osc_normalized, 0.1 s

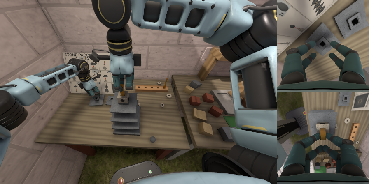R 382 -32 1015, 2 -1 -100, 96 -29 3, 8, tips 18 -12 130, 19 13 131, -19 6 129, -19 -5 129. L 606 179 777, 0 0 -100, -80 -60 0, 36, tips 19 26 131, 19 -26 131, -19 -26 131, -19 26 131. Base. Camera 132 -18 1252, 66 -16 -73, -23 -97 0

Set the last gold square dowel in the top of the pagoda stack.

[0.000, 0.000, 0.000, 0.000, 0.000, 0.000, 1.00, 0.000, 0.000, 0.000, 0.000, 0.000, 0.000, 0.000, 0.000, 0.000, 0.000, 0.000, 0.000, 0.000, 0.000, 0.000, 0.000, 0.000, 0.000, 0.35, 0.000, 0.000, 0.000, 0.000, 0.000, 0.000, 0.000, 0.000, 0.000, 0.000, 0.000, 0.000, 0.000, 0.000, 0.000]
